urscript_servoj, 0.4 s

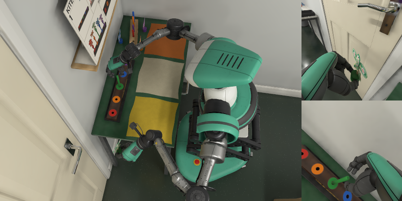R joints 90 38 -61 102 54 -87 46, 606 -100 921, -1 -1 -100, 99 15 -1, 26, tips 15 26 124, 24 67 125, 6 67 125, -10 40 66, -21 39 59. L joints 92 84 -83 139 34 -84 141, 516 304 884, 58 -22 -78, -37 -93 -1, 11, tips 15 -29 124, 15 -65 125, 6 -45 62, -10 -43 56, -22 -42 51. Torso joints 147. Base. Camera 278 706 2293, 8 -44 -89, -99 -14 -2
servoj([1.5666, 0.6591, -1.0669, 1.7752, 0.9435, -1.5114, 0.8012]) # right
rq_move(186) # right
set_thumb([0.015, 0.026, 0.124]) # right
set_index([0.024, 0.067, 0.125]) # right
set_middle([0.006, 0.067, 0.125]) # right
set_ring([-0.010, 0.040, 0.066]) # right
set_little([-0.021, 0.039, 0.059]) # right
servoj([1.6133, 1.4580, -1.4471, 2.4265, 0.5853, -1.4731, 2.4594]) # left
rq_move(227) # left
set_thumb([0.015, -0.029, 0.124]) # left
set_index([0.015, -0.065, 0.125]) # left
set_middle([0.006, -0.045, 0.062]) # left
set_ring([-0.010, -0.043, 0.056]) # left
set_little([-0.022, -0.042, 0.051]) # left
set_torso([0.147])
set_base([0.000, 0.000, 0.0000])

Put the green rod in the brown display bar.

servoj([1.5245, 0.6689, -1.0827, 1.7924, 0.9098, -1.4790, 0.8169]) # right
rq_move(187) # right
set_thumb([0.015, 0.027, 0.124]) # right
set_middle([0.006, 0.068, 0.126]) # right
rq_move(255) # left
set_thumb([0.016, -0.041, 0.121]) # left
set_index([0.017, -0.052, 0.122]) # left
set_ring([-0.010, -0.043, 0.055]) # left
set_little([-0.022, -0.042, 0.050]) # left
set_base([0.000, 0.000, 0.0001])
